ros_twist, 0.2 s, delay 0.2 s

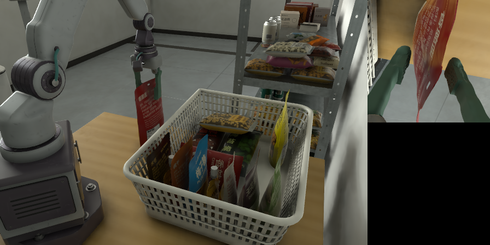R 315 239 189, 0 0 -100, -68 73 0, 47. Camera 113 -592 560, 31 81 -49, 93 -36 -1

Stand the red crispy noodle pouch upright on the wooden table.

twist: {linear: {x: 0.000, y: 0.000, z: 0.000}, angular: {x: 0.00, y: 0.00, z: 0.00}}
gripper: {position: 0.083}
